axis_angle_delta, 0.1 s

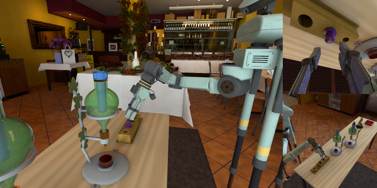R 700 204 114, 40 31 -86, -61 79 0, 39. Base. Camera 423 858 416, 30 -91 -28, -95 -31 0

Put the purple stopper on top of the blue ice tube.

position: 0.0 0.0 -0.1; rotation: -0.74 0.67 0.03 0.2
base: 0.0 0.0 0.0
